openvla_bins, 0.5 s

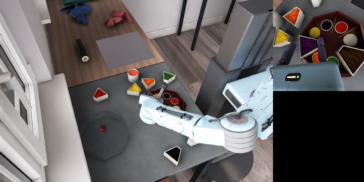R 108 37 1032, 26 -23 94, 95 24 -20, 67. Base. Camera 865, 1 -65 -76

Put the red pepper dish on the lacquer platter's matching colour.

94 110 121 128 96 90 237 128 128 128
